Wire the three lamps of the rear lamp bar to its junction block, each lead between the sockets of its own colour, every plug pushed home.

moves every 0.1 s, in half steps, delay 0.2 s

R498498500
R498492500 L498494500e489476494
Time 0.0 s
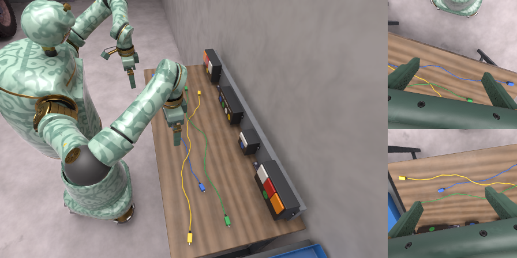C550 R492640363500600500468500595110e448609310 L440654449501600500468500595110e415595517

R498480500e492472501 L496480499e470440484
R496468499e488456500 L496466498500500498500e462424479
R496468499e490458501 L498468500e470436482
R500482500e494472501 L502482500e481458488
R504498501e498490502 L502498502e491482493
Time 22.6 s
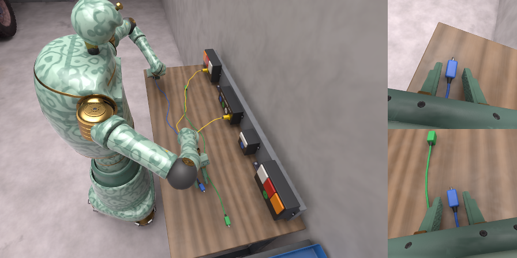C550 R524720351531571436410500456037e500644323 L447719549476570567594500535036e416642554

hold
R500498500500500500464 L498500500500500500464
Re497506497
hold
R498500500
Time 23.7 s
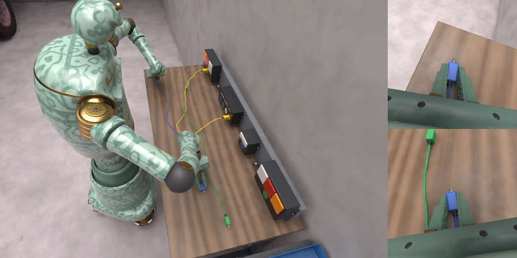C550 R524719350532570437411500455017e500644323 L447719549477571567594499534016e416642554

R504442526500486500500 L532438471500518500500
R517446531500480500500 L552438463500526500500
R529454534500474500500 L571442459500534500500
R535458535500470500500 L580444457500538500500
R535458535500470500500 L580446455502538500500
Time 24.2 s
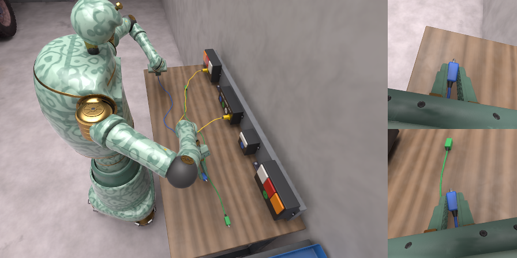C550 R527705358542571443419500441017e501637323 L459704541491571570599499513016e421638554

R534458537500470498500 L579446453502538499500
R534460537500470498500 L579448453500538498500
R532460536500470500500 L581446453498538500500
R531458536500470500500 L579446453500538500500
R532458536500470498500 L579446453500538498500
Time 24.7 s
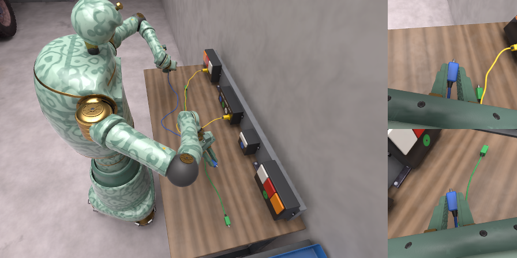C550 R537694368556571457440500420017e501634322 L481689528516571569597500477016e435633550

R532458536500470498500 L579446453500538498500
R532458536500470500500 L579448451498538500500
R532460536500470500500 L578450451498540500500
R530466538500470498500 L576458450500540498500
R526478537500470498500 L574472448500536498500e531514481
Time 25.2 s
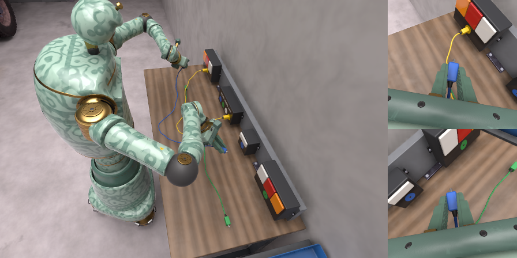C550 R546683379566570475465500406017e501631321 L503674514540571558583500444016e445633545

R524506537500472500500 L569510442499534498500e533532475
R520534538502474500500 L564548439499534498500e527552473
R517546539502474500500 L560570438500534498500
R516548537500474500500 L556574437500532498500
R514552536500474500500 L554574437499532498500
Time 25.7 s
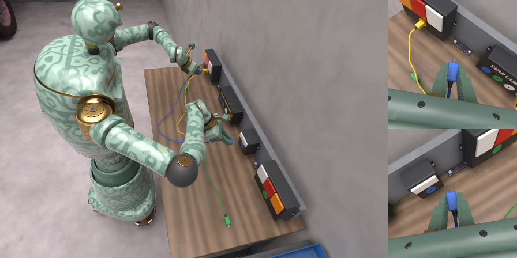C550 R553686389571570493490500400017e501635322 L523680499557570543560500420016e454642537

R514552536502474500500 L554576439498532500500
R517552533502476500500 L551574450498530500500
R521552525500480500500 L548566464499528498500
R524554518500482500500 L540562481499524498500
R528552513500484500500 L533556498498520500500
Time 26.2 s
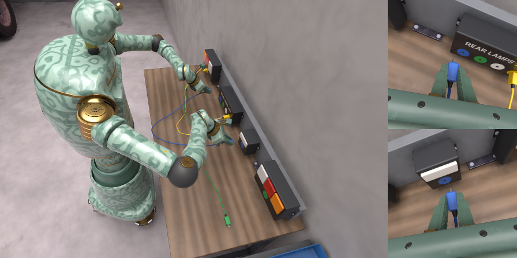C550 R558700398571570509513500401017e502642325 L538699484567570525535500406016e459653529

R523544507500488500500 L526544504500516500500
R516530504502494500500 L516530504500510500500
R508516502502496500500 L505516503
L500506502498502500500
hold
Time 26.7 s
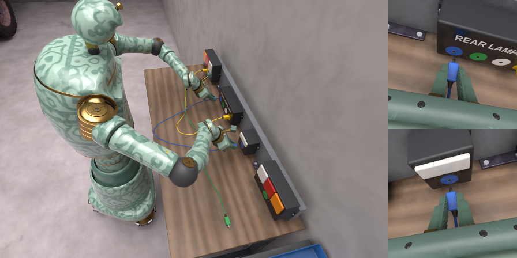C550 R564710401569570516523500403017e502646328 L544709484569570517524500403016e459656528

hold
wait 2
R500500500 L501500502
R504500501 L505500503
R508498502 L510502502502500500500
R510498500499500498500 L510502502
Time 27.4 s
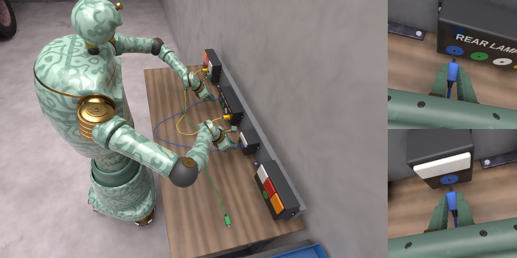C550 R564710401569570517523500403017e502646328 L544709485569570516523499403016e459656528

R510498500 L509502504
R510500502 L507500504
R510498502 L509500504
R510498502 L509500504
R510498502 L510498502
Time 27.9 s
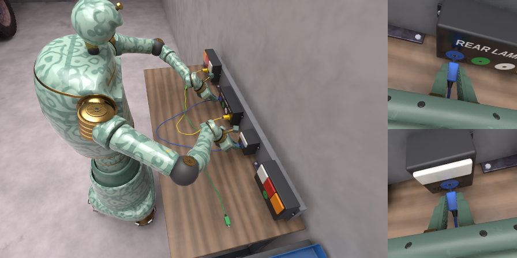C550 R567710401570570516523500403017e503646330 L547710485569570516523500403016e460656526

R510498502 L510498502
R512498503 L512498503
R514498503 L514498503
R516500502 L518498504
R518500502 L519500507
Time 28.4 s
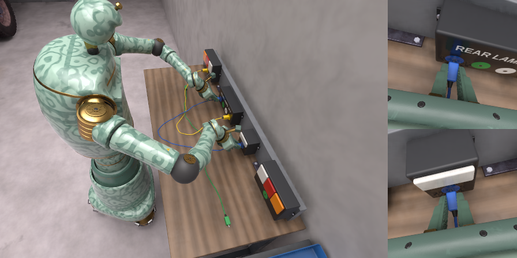C550 R569710402570570516523500403017e503646331 L549710486569571516523500403016e461656525

R522500503 L523500507
R526500504 L527500508
R526500504 L531500509
R528500505 L527500508
R532500505e507494514 L533500510
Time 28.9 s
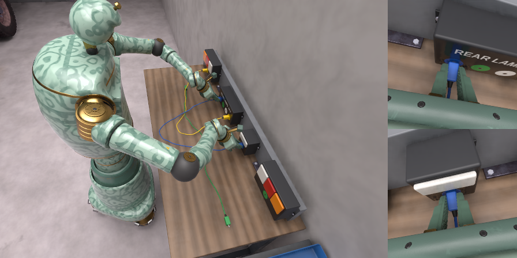C550 R571710402569571516523500403017e504646332 L551710486568571516523500403016e462655524

R537500507 L537500509
R541500508 L543500510
R510508502500500502500 L510508502500500502500 B500500500
R510508502500500500500
hold
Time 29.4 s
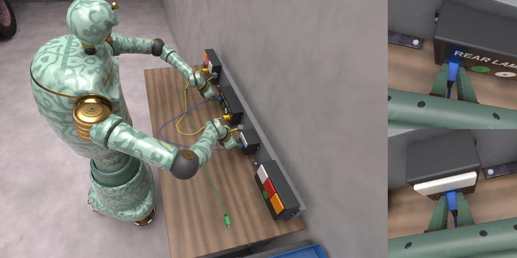C550 R571710402568571516523499403017e504645333 L551710486567572516523500403016e462655524

hold
hold
hold
R504506501 L506506501
R498502500 L500502500
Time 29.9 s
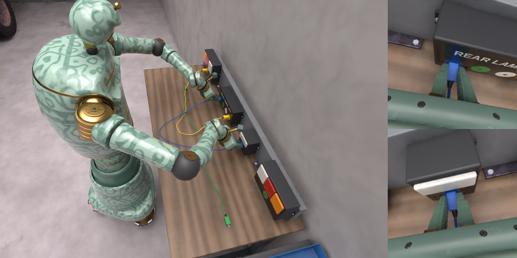C550 R571710402569571516523499403017e504645333 L551710486567572516523500403016e462655524

R496502499 L496502499
R494500499 L494500499
R492500498 L492500498
hold
hold
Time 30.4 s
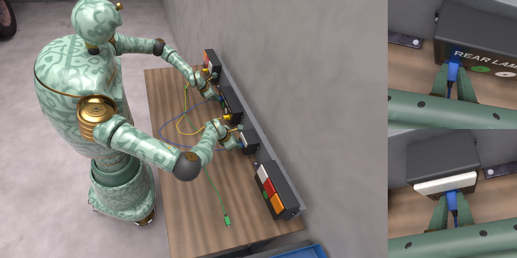C550 R571710402569571516523499403017e504645332 L551710486568572516523500403016e461655525

R496496499500500500500 L496496499500500500500
hold
hold
hold
R498498500 L498498500
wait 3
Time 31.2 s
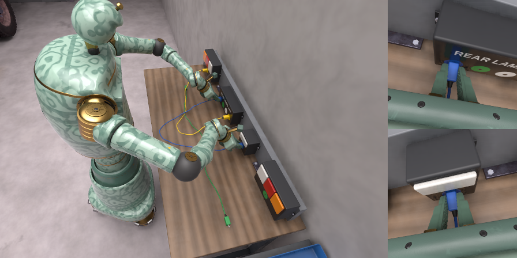C550 R571710402569571516523499403017e504645332 L551710486568572516523500403016e461655525

R498498500500500500520 L498498500500500500520
hold
hold
R498498500 L498498500
R494496499 L494496499
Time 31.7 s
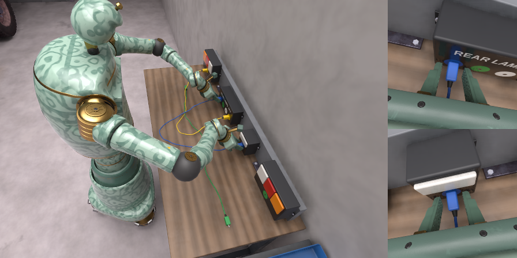C550 R571710402569571516523499403037e504645332 L551710486568572516523500403036e461655525

R482486496500500502500 L482486496
R469474491500502502500 L469474493
R461462483500506500500 L458462494500496500500
R461462472500512500500 L457460500500488500500
R471470456500522500500 L461470509500478502500
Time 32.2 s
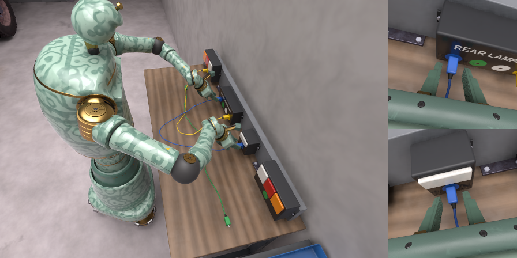C550 R565705400569571515521500402037e502642327 L545705485568572517524500403036e459654528

R483482442500532500500 L467484519501468502500
R489490436500538500500 L470490522502464500500
R489490434498540500500 L470490524502464500500
R489488436498540500500 L468490523502464500500
R489488436500540500500 L468490523500462500500
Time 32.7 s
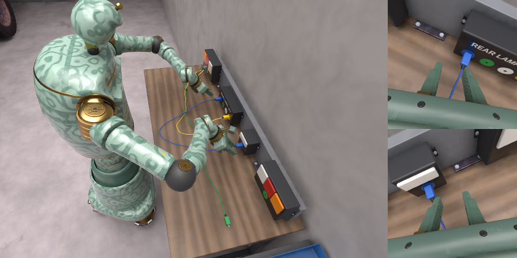C550 R560700385570571494492500400037e499641321 L535699490560572535550500413036e459654528

R489490436500538500500 L468490523500462500500
R487490433498538500500 L468490521502464500500
R487490435498540500500 L466490521502464500500
R486492437498540500500e497488493 L466494523502462500500
R484500437498540500500 L466502521502462500500
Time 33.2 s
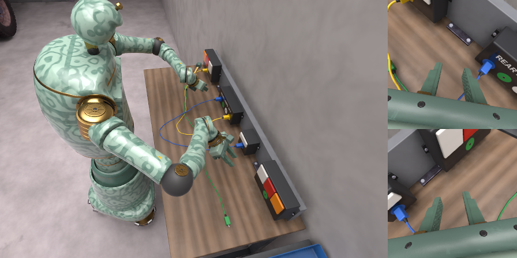C550 R556697367563571470457500410037e497640317 L526697496545571553576500435036e461655526

R484512437500538502500 L467510519500464500500
R484518437500538502500 L466516521500464500500e513476497
R482518436498538500500 L466520521501464502500e519462496
R482520438498538500500 L466520521501464502500e520458494
R484520439500538500500 L465520518500464500500e518460492
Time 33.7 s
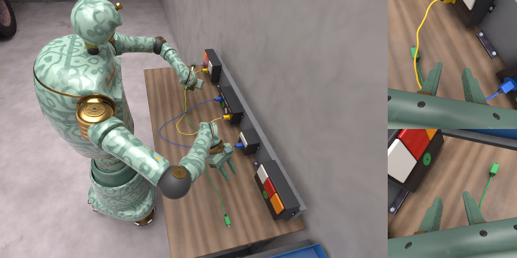C550 R552700350548571448427499431037e496639315 L517700502525571566594501465036e464650525

R481520440500538500500 L465520518500464500500e516462492
R481520440500538500500 L465518518500464500500e514468491
R483518441500538500500 L465518518500464500500
R482518444498536500500 L468518515500466500500
R484514455498530500500 L472516512500472500500
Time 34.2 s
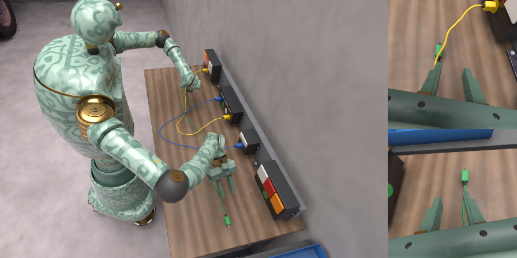C550 R547706333526571435407499462037e494640313 L508706507501571571600500498036e467641523

R489510469500520500500 L482510508500480502500
R494504484500510500500 L491504504500490502500
hold
hold
R500500502
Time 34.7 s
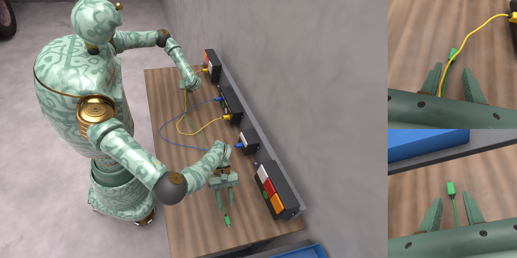C550 R545708325515571431402499478037e493641312 L504708509490571570599501514036e468641522

hold
hold
R498500501
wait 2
L499500504
L504502526
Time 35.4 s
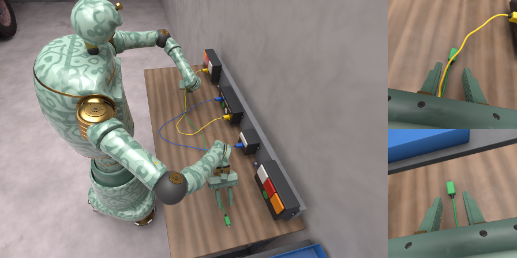C550 R545709326515571431402499478037e493641312 L504708509490571570599501514036e468641522

L508504551500500498500
L514506579
L517508594
L515518586
L509528568500502498500
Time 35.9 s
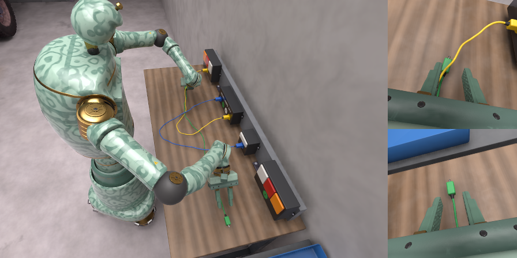C550 R545709326515571431402499478037e493641312 L506710523490571570599500514036e461644530

L503536548
L497540532
L478532515
L461516501
L451506490
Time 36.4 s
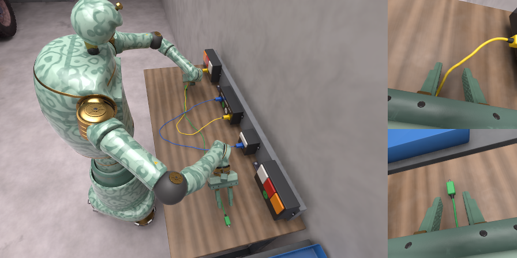C550 R545709326515571431402499478037e493641312 L507719537490570570599500514036e455651534

L444502485
L442500484
L444498485
L444498485
L446496483
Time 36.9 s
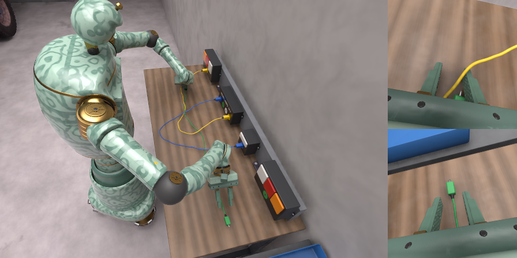C550 R545709326515571431402499478037e493641312 L493720534491571570599499513036e448650539

L466478478
L487458470
L512452460500500502500
L536456453500502502500
L560472444500504500500
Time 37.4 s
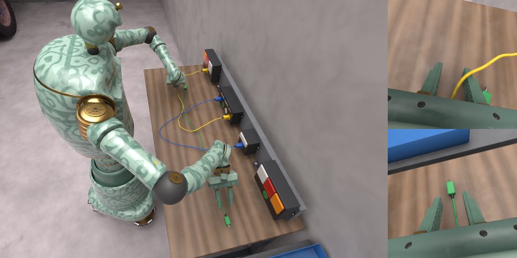C550 R545709326515570431402499478037e493641312 L484714528492571570599499513036e450644540

L576488438500506500500e563506441
L569496444500508500500
L551498459500506500500
L525498479
L508498494
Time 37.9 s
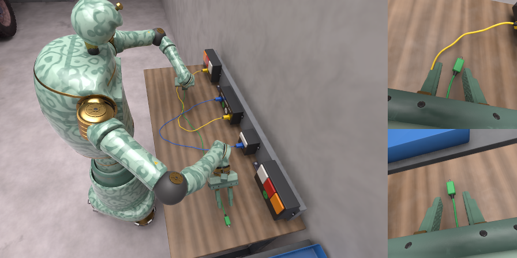C550 R545709326515571431403499478037e493641312 L501709513494571571600500508036e464643527

hold
hold
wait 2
L498500501
L498502501
hold
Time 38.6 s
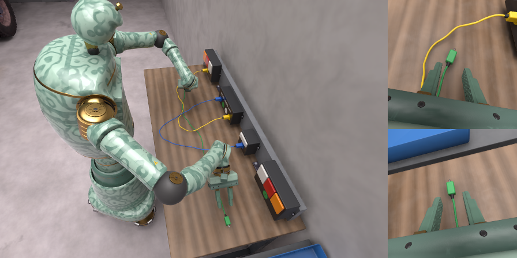C550 R545709326515571431402499478037e493641312 L503709511495571570600500508036e465644526

hold
hold
R501504494 L496502509500510500500
R505512487 L491508519500520500500
R509520478 L490518526500526500500
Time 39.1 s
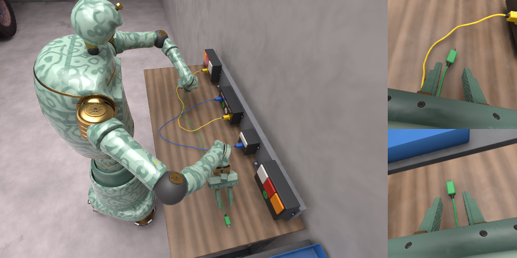C550 R545709325515571431402499478037e493641312 L503709512497571571600500505036e464644527

R511528470502500499500 L492524533500526500500
R510536467 L498532536500516500500
R508538467 L502536535
R506532475 L502532527
R504522482 L500524518
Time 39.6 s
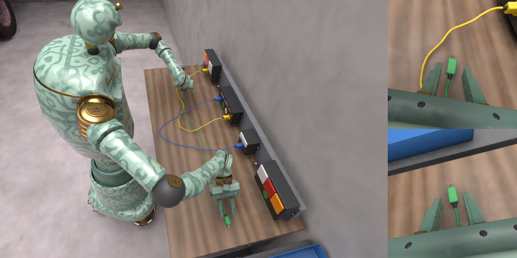C550 R548718317515571431402500478037e492645311 L501717521508571570599500488036e454652534

R500510492 L500512508
hold
L500498498500502498500
R500498500500500500464 L498498500500502500464
L498500500500500500500
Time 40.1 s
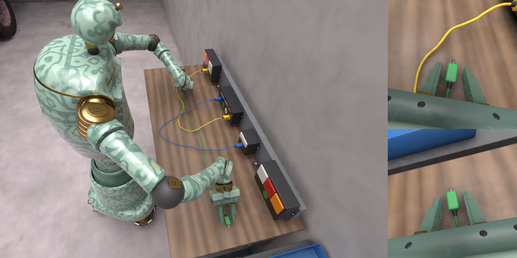C550 R548721315516571431403500478037e491646311 L502720523509571570599500487036e452654535

hold
hold
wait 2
R499486506 L499486496500502500500
R498472510500496500500 L498470489500504500500
R498454516498490501500 L502454482500506500500
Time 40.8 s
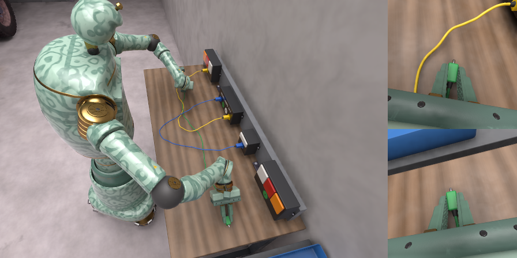C550 R548720315515571431403500478017e491646311 L502720523509571570599500487016e452654535

R504444519496484501500 L508446473500510500500
R514450518495476503500 L522450468500518500500
R521462515495470503500 L533462465500524500500
R527466515495466503500 L537466464500528500500
R530466513495464503500 L539466464500528500500
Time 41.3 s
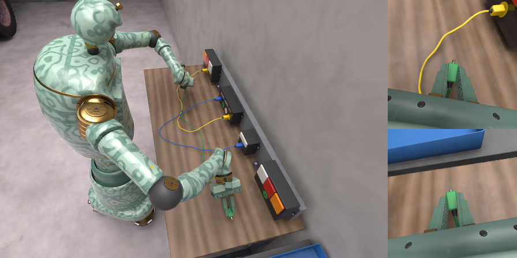C550 R550708320525570433407497463017e490641308 L505708517517571569597500476016e455648534

R528468513495464503500e493482488 L539468464500528500500
R527470515493464503500 L540470462498528500500
R527468515493464503500 L540470462498528500500
R527468515495464503500 L540468462500528500500
R525474514495464503500 L538472460500528500500
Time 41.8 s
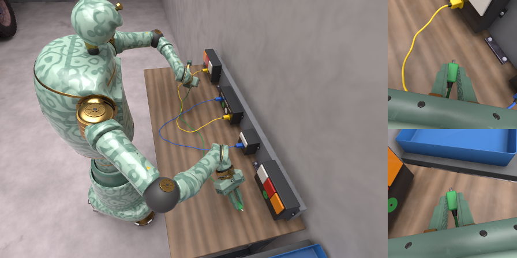C550 R559700324545567441425492434017e487637305 L516699506534571561587500451016e459646532

R523480514495464503500 L539478458499528498500
R521492515495464503500 L533494456499530498500
R517504514495464503500 L530506454500530500500
R513514515493464503500 L528512451500528500500
R513516515493462503500 L528514449498528500500
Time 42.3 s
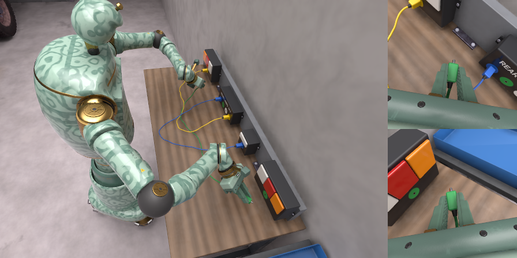C550 R565695328561566456452486413017e484636301 L527695495550571550570500429016e462647528

R513514515495464503500 L527516449498528500500
R513514515495464503500 L527516449498528500500
R511516515495464505500 L527516449498528500500
R511516513495464505500 L526516451498528500500
R515518514495464503500 L527518457500528500500
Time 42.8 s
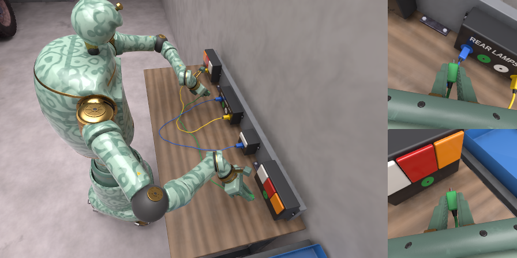C550 R569699332571566475486479403017e481637299 L535699481561572535549500413016e465650523

R519522515496468501500 L529522466500526500500
R527530515498474501500e514500511 L533532481498520500500
R532534514497478503500 L536538496498516500500
R529528509498484501500 L528532505498512500500
R517522506498490500500 L518522504498508500500
